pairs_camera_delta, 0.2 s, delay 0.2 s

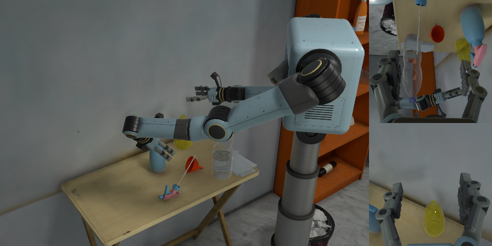R 35 -131 2022, -87 -2 49, 44 -44 78, 83. L -90 107 1697, 38 41 83, -74 -40 54, 88. Camera 1187, -1 -87 -50

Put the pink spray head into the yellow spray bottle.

R: position x=+0 y=+15 z=+9 | L: position x=+0 y=+16 z=+9 rotation rx=+0.0 ry=+0.0 rz=+0.1
